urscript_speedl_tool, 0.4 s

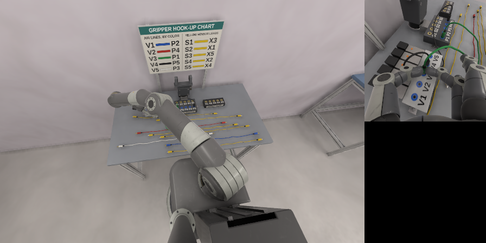R -223 822 643, 70 63 33, 44 -3 -90, 5, tips 0 -17 159, 30 93 177, 0 11 162, -30 93 177. Base. Camera 1762, 0 86 52, 100 0 0

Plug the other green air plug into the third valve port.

speedl(in_tool([-0.014, 0.000, 0.007, 0.01, 0.15, 0.03]), a=5)
rq_move(255)
set_thumb([0.000, 0.000, 0.000])
set_index([0.000, 0.003, -0.003])
set_middle([0.000, 0.000, 0.000])
set_ring([0.000, 0.000, 0.000])
set_base([0.000, 0.000, 0.000])
